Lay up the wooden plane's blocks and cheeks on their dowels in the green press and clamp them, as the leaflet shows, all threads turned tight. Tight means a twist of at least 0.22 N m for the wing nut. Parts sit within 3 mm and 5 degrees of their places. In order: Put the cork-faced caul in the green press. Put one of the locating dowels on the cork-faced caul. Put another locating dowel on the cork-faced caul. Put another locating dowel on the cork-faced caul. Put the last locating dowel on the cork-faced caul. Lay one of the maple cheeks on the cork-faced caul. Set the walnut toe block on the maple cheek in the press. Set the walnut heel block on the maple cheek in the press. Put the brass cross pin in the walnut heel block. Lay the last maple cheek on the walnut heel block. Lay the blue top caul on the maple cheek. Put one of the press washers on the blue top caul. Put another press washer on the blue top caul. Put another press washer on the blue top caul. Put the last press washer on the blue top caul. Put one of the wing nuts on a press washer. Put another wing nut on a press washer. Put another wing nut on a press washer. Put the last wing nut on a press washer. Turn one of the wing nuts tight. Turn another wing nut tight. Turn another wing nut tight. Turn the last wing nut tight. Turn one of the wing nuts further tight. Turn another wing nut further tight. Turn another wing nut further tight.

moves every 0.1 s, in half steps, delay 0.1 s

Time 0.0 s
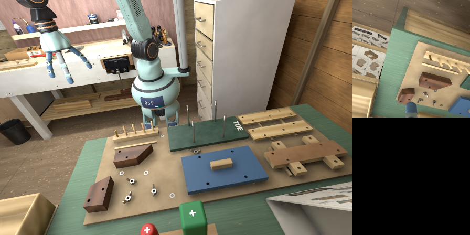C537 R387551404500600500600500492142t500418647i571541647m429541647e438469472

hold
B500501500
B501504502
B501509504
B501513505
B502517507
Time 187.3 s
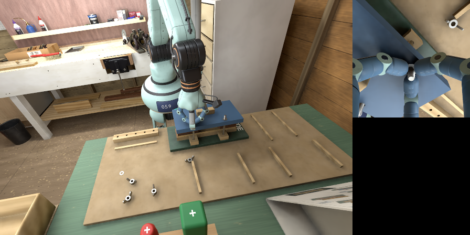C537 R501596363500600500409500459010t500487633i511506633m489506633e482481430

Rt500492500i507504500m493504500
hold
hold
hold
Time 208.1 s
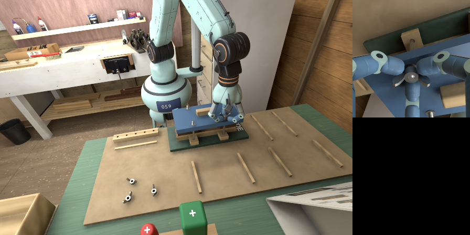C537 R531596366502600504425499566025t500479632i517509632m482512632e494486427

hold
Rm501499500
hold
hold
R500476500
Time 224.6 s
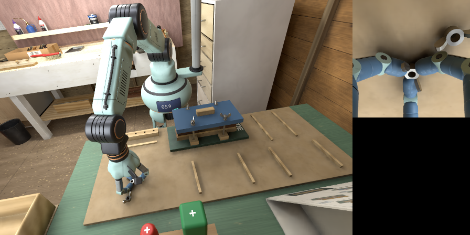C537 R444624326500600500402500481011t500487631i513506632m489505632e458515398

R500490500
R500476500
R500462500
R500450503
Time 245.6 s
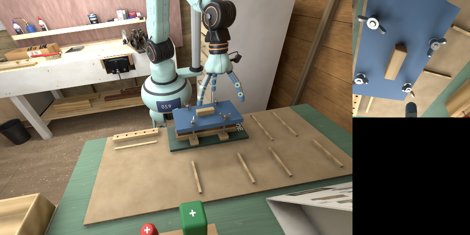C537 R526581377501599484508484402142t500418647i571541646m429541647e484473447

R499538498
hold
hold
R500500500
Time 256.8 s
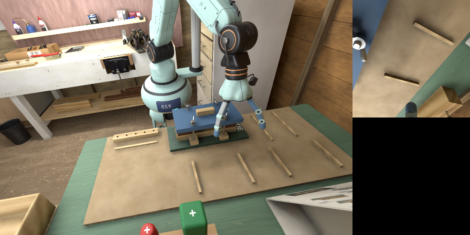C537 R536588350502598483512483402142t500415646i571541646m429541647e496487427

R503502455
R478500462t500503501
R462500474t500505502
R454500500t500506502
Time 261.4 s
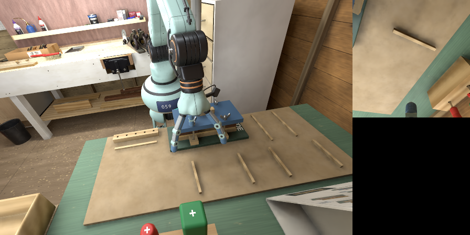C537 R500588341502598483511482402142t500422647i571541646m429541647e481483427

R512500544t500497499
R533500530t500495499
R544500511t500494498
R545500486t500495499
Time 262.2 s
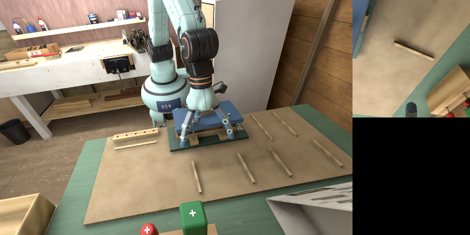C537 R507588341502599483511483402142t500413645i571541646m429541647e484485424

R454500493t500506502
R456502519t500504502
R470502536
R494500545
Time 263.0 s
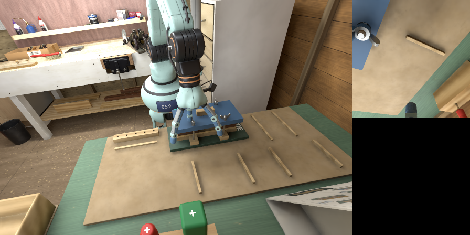C537 R503588348502598482512482402142t500419647i571541646m429541647e482481430

R528500461
R503502455
R479502460t500504501
R460500478t500505502
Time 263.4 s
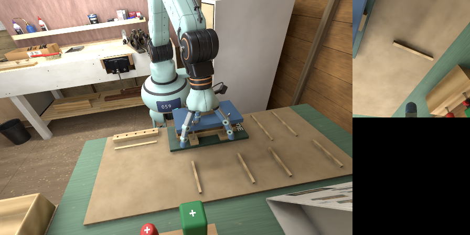C537 R507588341502599483511483402142t500413644i571541646m429541647e484486424

R453500498t500506502
R457500523t500504502
R475500540
R502500544
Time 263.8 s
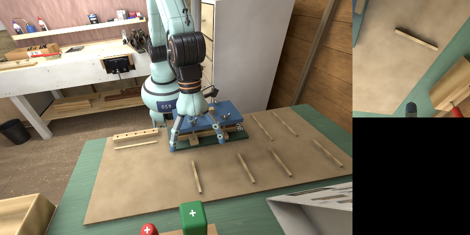C537 R499588342502598483510482402142t500422648i571541646m429541647e481483427

R524502540t500496498
R539502521t500494498
R547500499t500494498
R539500475
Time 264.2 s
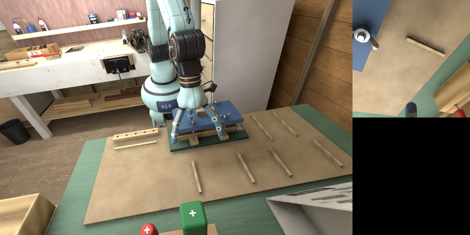C537 R502589348502598482512482402142t500420647i571541646m429541647e482481430

R524500459t500499499
R496500455t500501500
R473500462t500503501
R459500484t500505502
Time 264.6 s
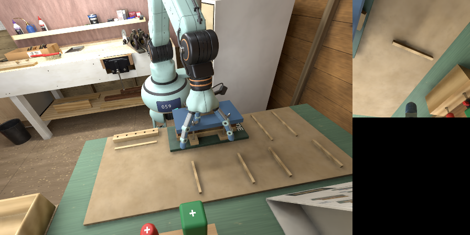C537 R506589340502599483511483402142t500413644i571541646m429541647e484486424

R450500504t500506503
R461500528t500504502
R482502545
R507500545
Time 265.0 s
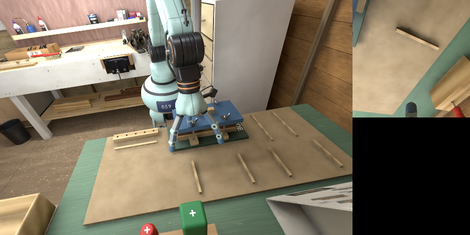C537 R499589342502598482510482402142t500422648i571541646m429541647e480482428

R527500538t500495498
R522500521t500494498
R512500509t500494497
R504500502t500495498
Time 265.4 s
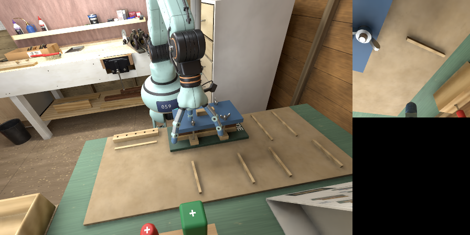C537 R502589349502598482512482402142t500419647i571541646m429541647e481481431

hold
R502496499
R502476499
R501456504t500502500
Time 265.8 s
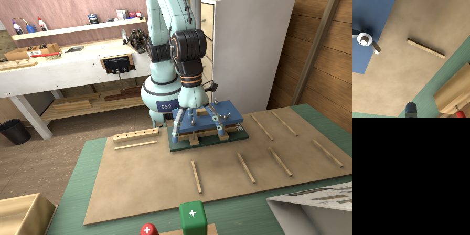C537 R502588349502598483512483402142t500415645i571541646m429541647e481480431

R505444526t500503501
R508444552
R510460578
R512486590
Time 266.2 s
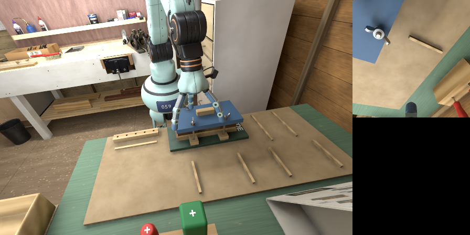C537 R503577357502598482511482402142t500417646i571541646m429541647e479474444

R511522573
R508552547
R504558522
R501546507
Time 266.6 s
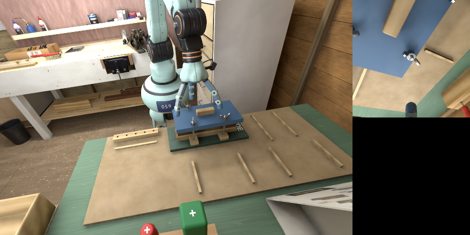C537 R505583371502598482511482402142t500417646i571541646m429541647e479472448

R498528501
hold
hold
hold
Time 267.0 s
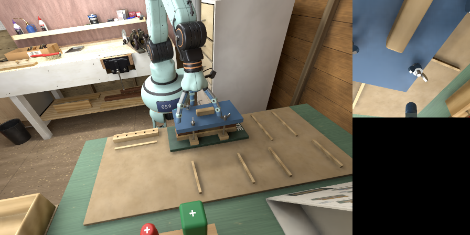C537 R505588371502598483511483402142t500417646i571541646m429541647e479473446

R496500478
R486500460
R471502466
R459500484t500502501
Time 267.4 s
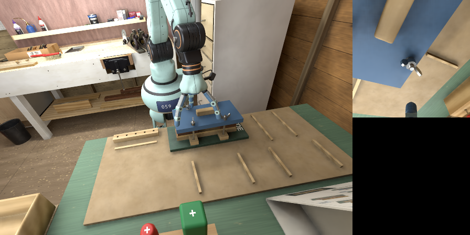C537 R502588365502599483511483402142t500415645i571541646m429541647e479474442

R456500509t500503501
R462500529t500502501
R485500542
R510500545
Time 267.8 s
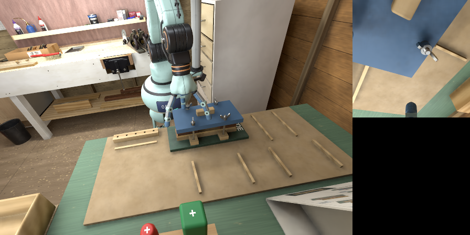C537 R495588369502598482511482402142t500422648i571541646m429541647e477472447

R531500534t500495498
R542500515t500494498
R543502490t500495498
R535502467
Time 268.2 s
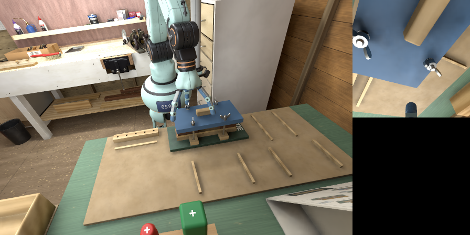C537 R502588374502598482512482402142t500417646i571541646m429541647e477471449

R511500456
R488500456
R469500471t500504502
R456500489t500506502
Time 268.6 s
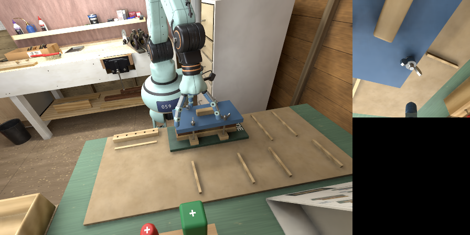C537 R502588365502598483510483402142t500414645i571541646m429541647e479474442

R455502514t500505502
R467500536
R490500546t500499500
R514500545t500497499
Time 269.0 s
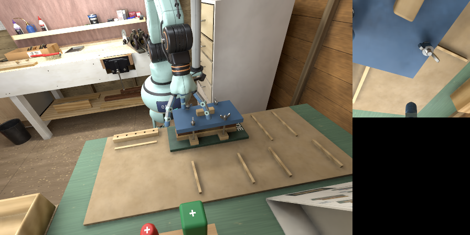C537 R496588370502598482511482402142t500423648i571541646m429541647e477472447

R535502529t500494498
R546500507t500494498
R542500482t500495498
R529500462
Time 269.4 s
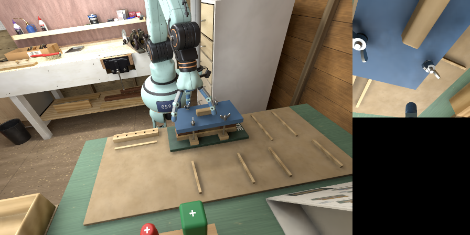C537 R503588373502598482512482402142t500415646i571541646m429541647e479472447

R504502456
R482500458t500503501
R463500475t500505502
R454500496t500506503
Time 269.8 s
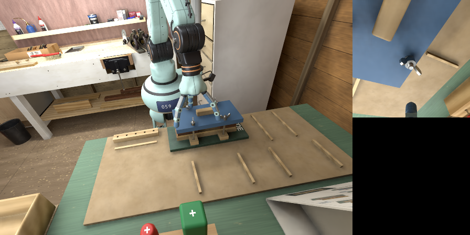C537 R502588365502599483510483402142t500414645i571541646m429541647e479474442

R458502520t500505502
R474502538
R499500544t500498499
R520500542t500495498
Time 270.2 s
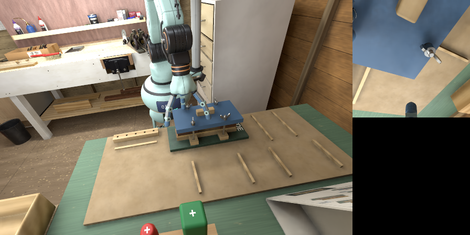C537 R495588370502598482511482402142t500423648i571541646m429541647e477473445

R537500525t500493498
R547500502t500494498
R539500475
R524502459
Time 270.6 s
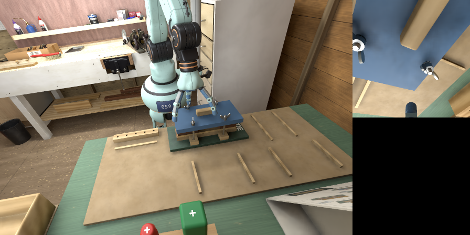C537 R504588372502598483512482402142t500414645i571541646m429541647e479473446

R498502456
R478500462t500504501
R460500481t500505502
R451500502t500506502
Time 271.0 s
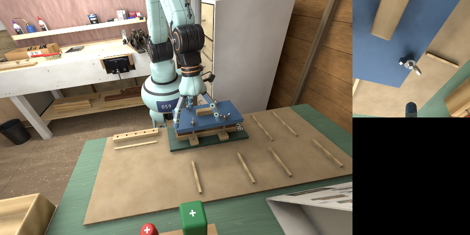C537 R501589365502599483510483402142t500415645i571541646m429541647e479474442

R461500525t500504502
R478502543
R506500546
R527500538t500496499
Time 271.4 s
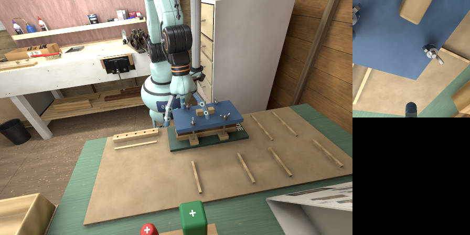C537 R496589372502598482511482402142t500423649i571541646m429541647e477472447

R541500516t500494498
R546500494t500495498
R535500470t500497498
R521502458
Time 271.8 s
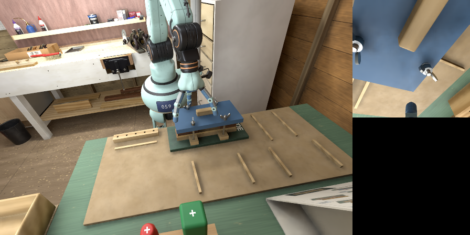C537 R504589371502598483512483402142t500415645i571541646m429541647e479473446

R508500471t500502501
R501500489t500504502
Rt500506503
Rt500507503
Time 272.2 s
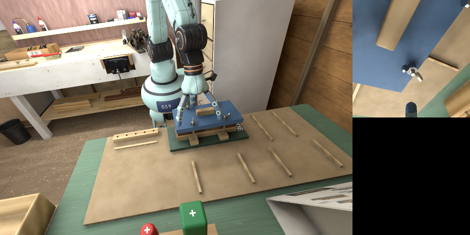C537 R505589368502599483511483402142t500413645i571541646m429541647e480474443

R500496497t500507503
R500476497t500508503
R499456498500496500500t500506502i494497500m505497500
R496450505500484500500t500503501i489494500m511494500
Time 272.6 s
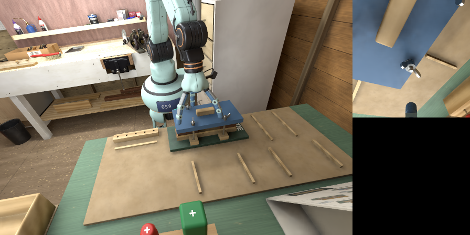C537 R505584368502598483512483402142t500419647i570540647m430540647e479473446

R495460509503470500500t500499500i489494500
R496476511503462500500i490494500m509495500
R496490511503460500500i490494500m509495500
R495498514504460502500i490494500m510494500
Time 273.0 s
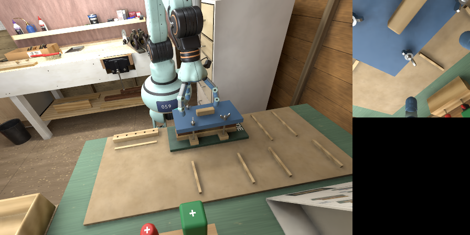C537 R504578370506599485537484408125t500418647i556532647m443533647e477471450

R494500512504460502500i490494500m509494500
R496502511503460500500i490494500m510494500
R496502511501460502500i490494500m510494500
R497502512501460502500i490494500m510495500
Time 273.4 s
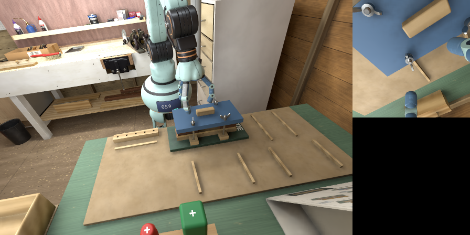C537 R504578373509599489563486424107t500419647i544525647m455526647e476471450

R497502512502460503500i490494500m510494500
R496502511502460503500i490494500m510494500
R496502511502460503500i489494500m511494500
R494502512501460502500i489494500m511494500
